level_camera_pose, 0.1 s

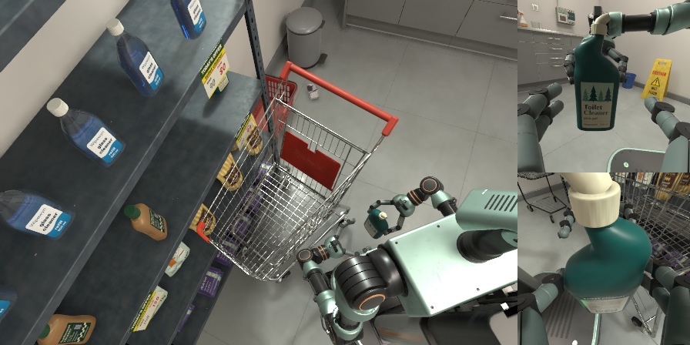R 308 1315 357, -76 52 -38, -44 0 90, 83, tips 0 -51 146, 12 49 147, -12 49 147. L 226 1323 305, 91 0 41, 41 0 -91, 102, tips 0 60 145, 12 -59 147, -12 -59 147. Camera 1987, -12 90 41, 99 13 0
R577829339424552462456500590083t500500500i500500500m500500500 L557831326591500541541500409102t500500500i500500500m500500500

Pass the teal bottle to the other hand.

R579819338423552463457500590068t500526497i500478498m500478498 L557831326591501541541500409102
